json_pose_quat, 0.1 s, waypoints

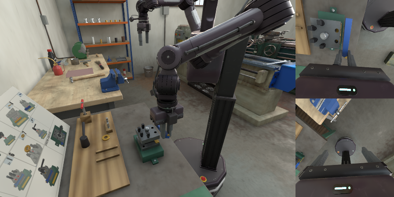R 442 -21 359, 0 0 -100, 0 -100 0, 110. L 149 544 100, 0 0 -100, -73 -68 0, 16. Base. Camera 60 961 481, 31 -83 -47, -94 -34 -3
{"right": {"position": [0.442, -0.021, 0.359], "rotation": [0.001, 1.000, 0.000, 0.000], "gripper": 0.110}, "left": {"position": [0.149, 0.544, 0.100], "rotation": [0.000, -0.917, 0.400, 0.000], "gripper": 0.016}, "base": [0.000, 0.000, 0.000]}

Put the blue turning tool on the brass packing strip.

{"right": {"position": [0.443, -0.020, 0.358]}, "left": {"position": [0.149, 0.544, 0.083], "rotation": [0.002, -0.910, 0.415, 0.000], "gripper": 0.000}}
